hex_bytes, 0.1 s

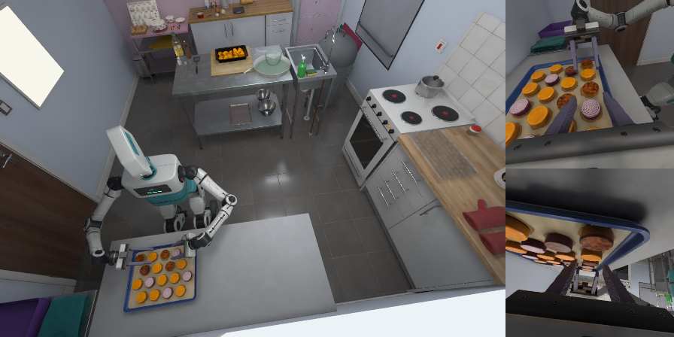R -685 1290 251, 85 51 12, -14 1 99, 64. L -544 1289 272, -83 54 -12, -15 0 99, 64. Base. Camera 2138, -4 83 55, 100 5 0

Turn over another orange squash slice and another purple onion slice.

8448018268008008007FB7B97FF81A800800800800800800800
